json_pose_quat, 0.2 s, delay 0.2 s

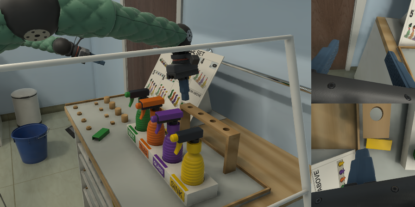R 967 -61 144, 10 -18 -98, -85 -53 1, 0. L 647 504 148, 91 10 -40, 12 -99 1, 78. Base. Camera 752 -969 498, 11 92 -38, 99 -12 0
{"right": {"position": [0.967, -0.061, 0.144], "rotation": [0.053, 0.871, -0.481, 0.086], "gripper": 0.000}, "left": {"position": [0.647, 0.504, 0.148], "rotation": [0.029, -0.837, -0.050, -0.545], "gripper": 0.078}, "base": [0.000, 0.000, 0.000]}

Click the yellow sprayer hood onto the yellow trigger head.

{"right": {"position": [0.974, -0.048, 0.068], "rotation": [0.064, 0.786, -0.609, 0.084]}, "left": {"position": [0.647, 0.503, 0.148], "rotation": [0.029, -0.836, -0.050, -0.545]}}
